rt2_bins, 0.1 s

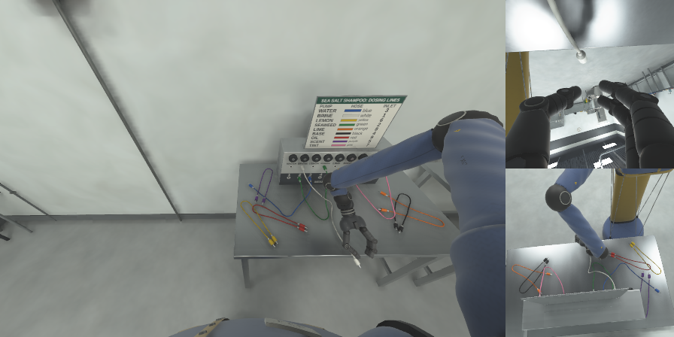R 432 -515 929, -76 -26 -59, 13 -96 26, 28, tips 0 -26 177, 15 25 178, -15 25 178. Base. Camera 141 -9 1747, 73 -1 -68, -1 -100 0

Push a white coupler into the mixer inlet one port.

0 128 128 126 128 128 132 207 128 128 128 128 128 128 128 128 128 128 128 128
